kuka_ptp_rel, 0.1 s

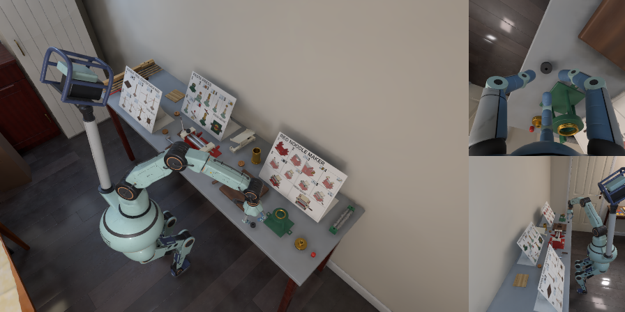R joints 59 37 72 10 65 -62, 300 -515 82, 1 -2 -100, 100 -2 1, 43, tips 0 -29 147, 26 15 146, -25 15 147. Torso joints 196. Base. Camera -255 -983 1396, 45 47 -76, 71 -70 -2

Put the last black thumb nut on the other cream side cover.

PTP_REL {A1 -0.21, A2 0.38, A3 -0.46, A4 -0.51, A5 0.26, A6 0.40}
